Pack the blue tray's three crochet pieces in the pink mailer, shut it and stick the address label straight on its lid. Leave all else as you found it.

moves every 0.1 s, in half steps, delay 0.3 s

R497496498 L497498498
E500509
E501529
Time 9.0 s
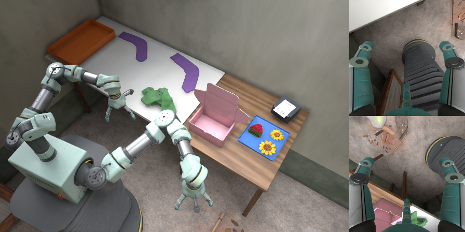C554 R512789348500600500409500542142t500418647i571541647m429541647e485742411 L418804470500600500591500458142t500582647i571459647m429459647e349743486

E502549
E503554
E502539
hold
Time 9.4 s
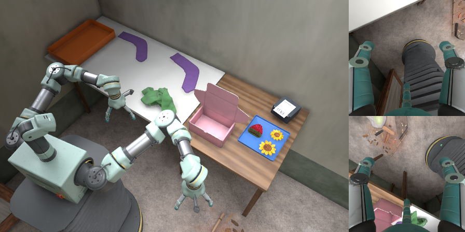C554 R512789348500600500409500542142t500418647i571541647m429541647e485742411 L418804470500600500591500458142t500582647i571459647m429459647e349743486

hold
hold
hold
hold
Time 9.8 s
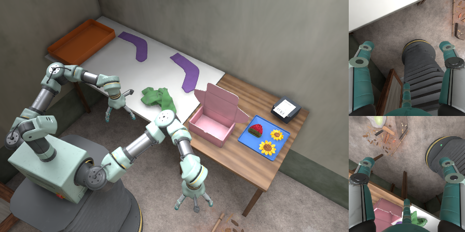C554 R512789348500600500409500542142t500418647i571541647m429541647e485742411 L418804470500600500591500458142t500582647i571459647m429459647e349743486

hold
R497494501 L497494501
R497486501e501506506 L497486501e508498498
R497470501e502490504 L497470498e507484500
R497452498e502472504 L497454498e508466498
R497438498e501458503 L497438498e508454498
R497436498e501458503 L497438498e508452498
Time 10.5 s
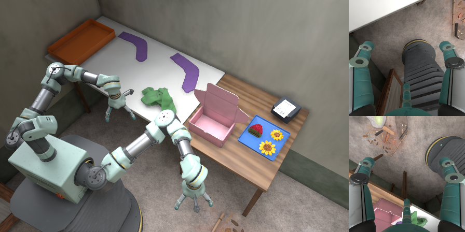C554 R512789348500600500409500542142t500418647i571541647m429541647e485741411 L418804470500600500591500458142t500582647i571459647m429459647e349742486

R498440499e502460504 L497440498e508454498
R497442501e502462504 L498444499e508456498
R497446501e502466504 L498446499e510458499
R496448499e504468505 L498450499e510460499
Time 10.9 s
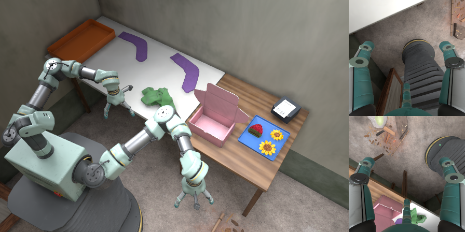C554 R512780348500600500409500542142t500418647i571541647m429541647e485733411 L418795470500600500591500458142t500582647i571459647m429459647e348734486

R497454498e506472506 L497456498e509464501
R497466498e506484506 L497468498e508476503
hold
L496494499
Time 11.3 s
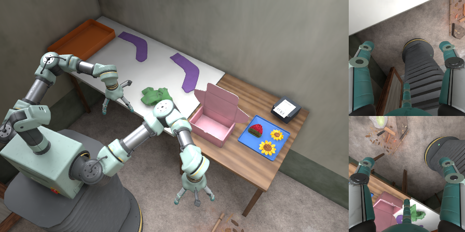C554 R512771348500600500409500542142t500418647i571541647m429541647e485724411 L418786470500600500591500458142t500582647i571459647m429459647e349725485

hold
hold
hold
L493488507499496497500t500496500i496502500m504502500
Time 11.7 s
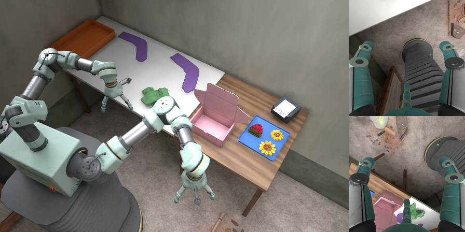C554 R512767348500600500409500542142t500418647i571541647m429541647e485720411 L418782470500600500591500458142t500582647i571459647m429459647e349721486

L488480518497490493500t500488500i489506500m511506500
L480466535496482488500t500488500i490506500m510506500
L473456549494474484500t500490500i491506500m509506500
L467446562493468481500t500494500i491506500m509506500
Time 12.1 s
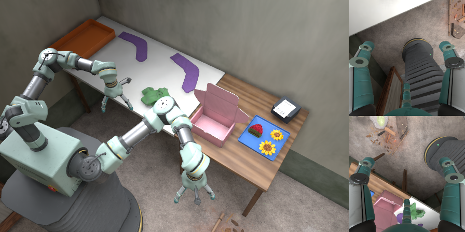C554 R512767348500600500409500542142t500418647i571541647m429541647e485720411 L418782470500600500591500459142t500581647i570460647m430460647e348721486

L463442567491464477500t500495500i490505500m510505500
L464440570491464477500t500495500i490505500m510505500
L464440570492464476500t500494500i490505500m510505500
L464440570491462477500t500492500i490506500m510506500
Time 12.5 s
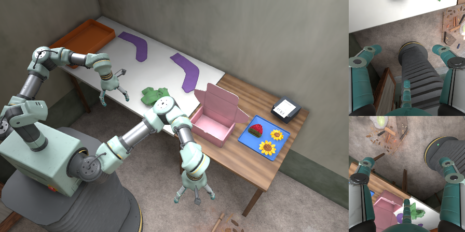C554 R512767348500600500409500542142t500418647i571541647m429541647e485720411 L415776478508600497595491472116t500567647i557467647m443467647e339720489

L464438570491462477500t500492500i490506500m510506500
L462438569491462477500t500491500i491506500m509506500
L464438570493464478500t500492500i496503500m504503500
L464440570494464477500t500492500i496502500m504502500
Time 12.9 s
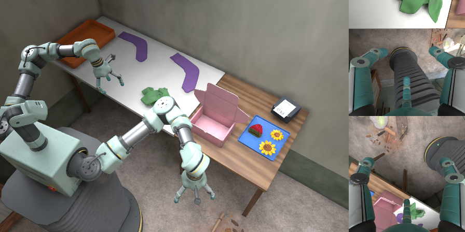C554 R512767348500600500409500542142t500418647i571541647m429541647e485720411 L409766490523597496597477494093t500559647i545474647m455474647e325720491

L464440570492464476500t500490500
L462440569491462477500t500494499i489506498m511506498
L462440569491462477500t500498500i499500500m501500500
L462440569491462477500t500498500
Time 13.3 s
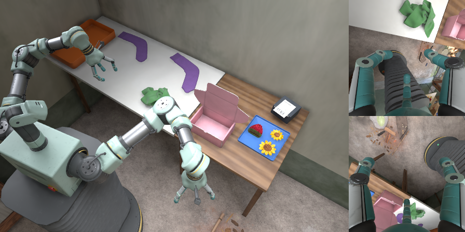C554 R512767348500600500409500542142t500418647i571541647m429541647e486720411 L404756502536593497592464516074t500549647i537479647m463479647e315720492

L464440570492464476500
L464442565493466478500i502499500m498499500
L468446560494468480500
L474456547494474484500
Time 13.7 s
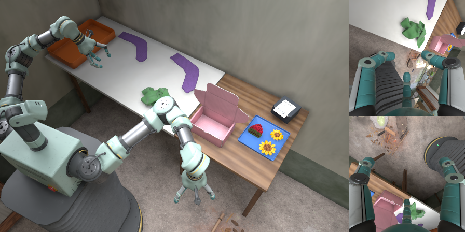C554 R512767348500600500409500542142t500418647i571541647m429541647e486720411 L399746515549587502580454538064t500543647i533480647m467480647e307720492

L480468535496480488500
L488480518
hold
hold
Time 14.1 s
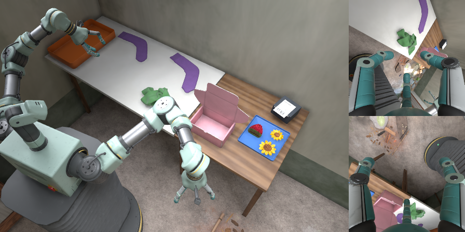C554 R512767348500600500409500542142t500418647i571541647m429541647e486720411 L394737526558581509565447554066t500541647i535479647m465479647e303720491

hold
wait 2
L495496497
L495494497
hold
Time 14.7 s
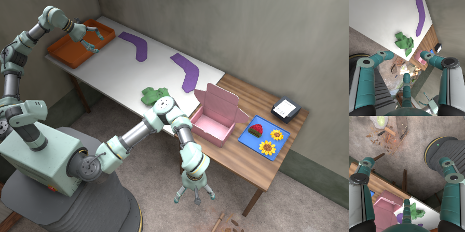C554 R512767348500600500409500542142t500418647i571541647m429541647e486720410 L393735528560579511561446558066t500541647i535479647m465479647e302720491

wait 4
R497494498
R496492495498502499500
R497490493494504498500
R497488491491506499500
R498484489489506498500
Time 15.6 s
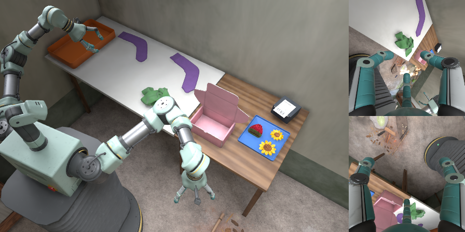C554 R512767348500600500409500542142t500418647i571541647m429541647e486720411 L392734528560579511561446558066t500541647i535479647m465479647e302720491

R498480489489508498500e503534509 L496498499
R497478486487510498500e503536509
R495474485485512497500e505544511
R495472485482512498500e504546512
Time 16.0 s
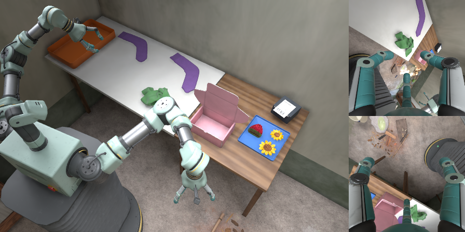C554 R512766347501600496410503544142t500418647i571541647m429541647e486721411 L392734528560579511561446558066t500541647i535479647m465479647e302720491

R495466485479512496500e504550512
R497464486477514495500e503548509
R496460488476516494500e502552511
R497458491474516492500e503558509
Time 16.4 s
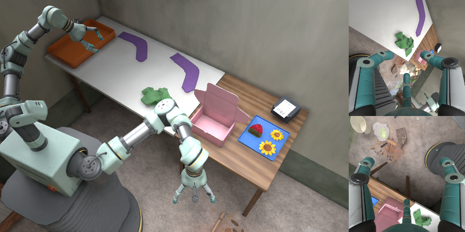C554 R512762344502599487413508549142t500418647i571541647m429541647e486726412 L392734528560579511561446558066t500541647i535479647m465479647e302720491

R496454492472516491500
R496452495469518489500
R494450501467518488500e499564509
R496448507466518487500e499572509
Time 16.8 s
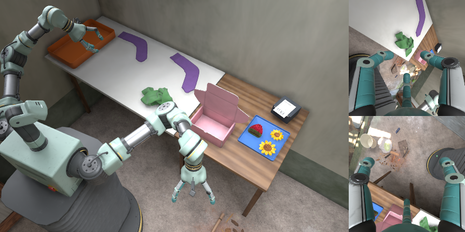C554 R512756342503596473418518555142t500418647i571541647m429541647e487732413 L392734528560579511561446558066t500541647i535479647m465479647e302720491

R496446514464518486500e497574508
R495444518460518484500e499578502
R494446527460518481500e496582502
R494448534458516480500e493588500
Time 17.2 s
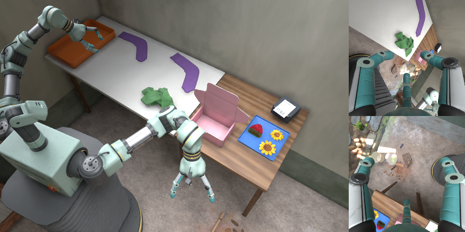C554 R512748342506589455426534558142t500418647i571541647m429541647e487741414 L392734528560579511561446558066t500541647i535479647m465479647e302720491

R495450544458516477500e491584499 L497496498
R494452553455514473500e489588495
R493460562454510472500e486594493
R491464573453508469500e483596489
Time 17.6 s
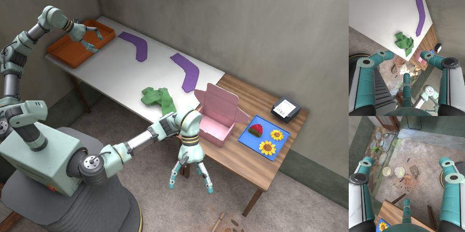C554 R512740344508577437436552556142t500418647i571541647m429541647e487752414 L392734528560579511561446558066t500541647i535479647m465479647e302720491

R491472580453506467500e483596482
R488480588450504463500e484592477
R487490592451500458500e481592474
R485498596452496452500e480592468
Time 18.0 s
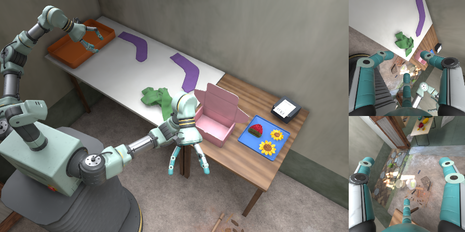C554 R511731355514552416452578540142t500418647i571541647m429541647e485765413 L392734528560579511561446558066t500541647i535479647m465479647e302720491

R485506596456492443500
R482512593461486432500
R482518589467480423500
R482520579473474418500e493560448
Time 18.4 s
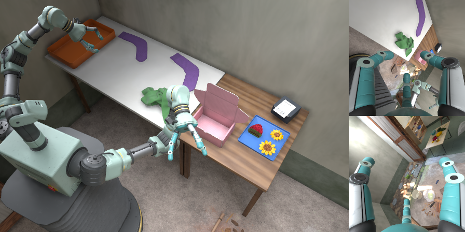C554 R510728371522521405473595515142t500418647i571541647m429541647e483780408 L392734528560579511561446558066t500541647i535479647m465479647e302720491

R484520568483468417500e495550449
R485518559489462419500e499538451
R485516552494458422500e502530453
R486518546497456424500e505524453
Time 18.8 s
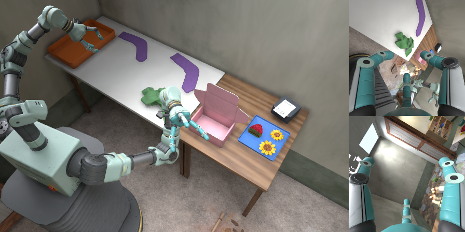C554 R508730387533488407516598493142t500418647i571541647m429541647e482792400 L392734528560579511561446558066t500541647i535479647m465479647e302720491

R489520543499452428500e506520454
R490522541503446430500e509516453
R488524540503442433500e509512453
R486526539504438436500e511510450
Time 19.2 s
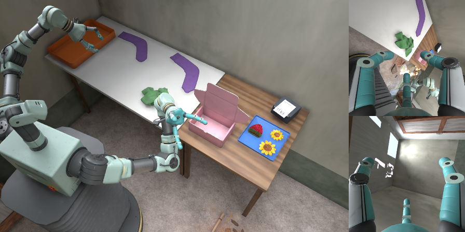C554 R506733397543464417561579498142t500418647i571541647m429541647e483797391 L392734528560579511561446558066t500541647i535479647m465479647e302720491

R486530536502434439500e513504447
R486536536500428442500e518498440
R487540534491426444500e526486428
R487538527478436450500e535468420
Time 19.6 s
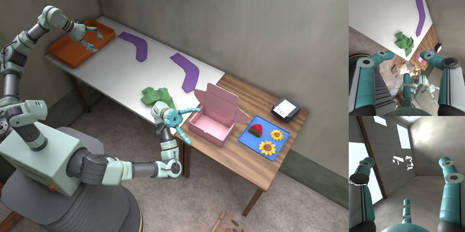C554 R505738405550446432584549524142t500418647i571541647m429541647e486798382 L392734528560579511561446558066t500541647i535479647m465479647e302720491

R490530512459462456500e544446411
R493514493443500460500e550422409
R495494475431542459500e549406408
R493478460430578454500e543396406
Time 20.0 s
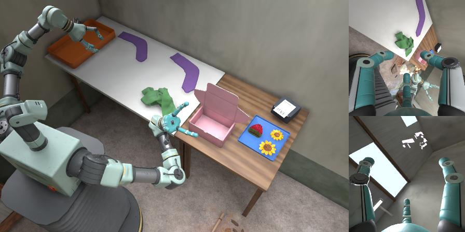C554 R503744412552426457579523557142t500418647i571541647m429541647e491795370 L392734528560579511561446558066t500541647i535479647m465479647e302720491

R486468448437602442500e533392407
R468466443448616423500e522388404
R444474451460616404500
R428490472468600395500
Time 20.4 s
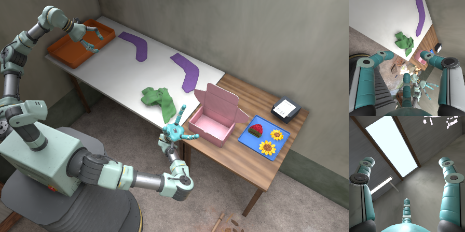C554 R502745410528405485591521537142t500418647i571541647m429541647e499780353 L392734528560579511561446558066t500541647i535479647m465479647e302720491

R424512496474576397500
R430532516474556404500
R441548531473546410500
R455560540474540416500
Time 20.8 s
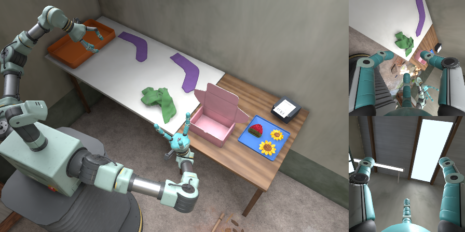C554 R493740403475404511592473471142t500418647i571541647m429541647e502760335 L392734528560579511561446558066t500541647i535479647m465479647e302720491

R468570546473538420500
R474576550476536424500
R479580553479534426500
R484580554482532429500
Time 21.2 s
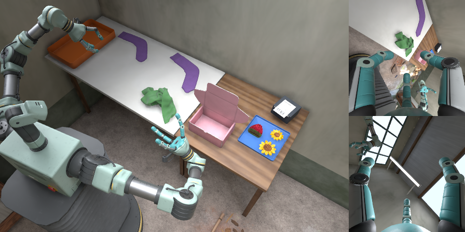C554 R481749408437433538552426456142t500418647i571541647m429541647e500750327 L392734528560579511561446558066t500541647i535479647m465479647e302720491

R487582556488530430500e503492507 Le511506502
R489580557492528432500e506498509
R490580558494526432500e506502516 Le511506502
R495578559498526430500e505510515
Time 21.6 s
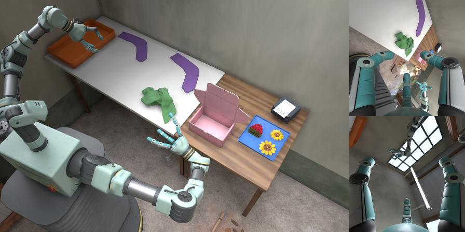C554 R477764418425470559506408461142t500418647i571541647m429541647e499746324 L392734528560579511561446558066t500541647i535479647m465479647e302720491

R501566553502524432500e505512511
R508556553504524431500e505514511 Le511504502
R513546549509522432500e507518512
R517538547516518424500
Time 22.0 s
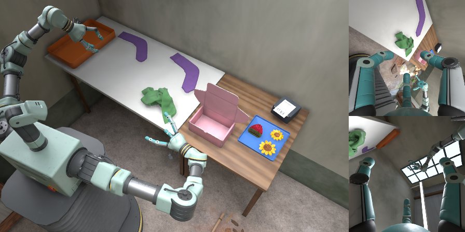C554 R476779428429501571465413466142t500418647i571541647m429541647e500744325 L392734528560579511561446558066t500541647i535479647m465479647e302720491

R512518537524504420500
R498502521528488425500
R483494501526472438500
R472498484518462450500
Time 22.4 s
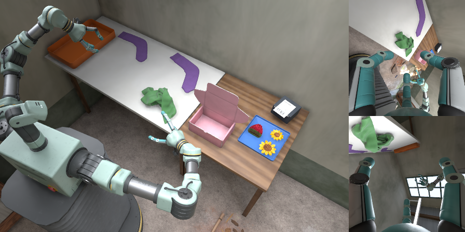C554 R479789438444524579429437469142t500418647i571541647m429541647e500745327 L392734528560579511561446558066t500541647i535479647m465479647e302720491

R472506474510458459500
R473516468502456463500
R481522466497458465500
R488528468493460464500
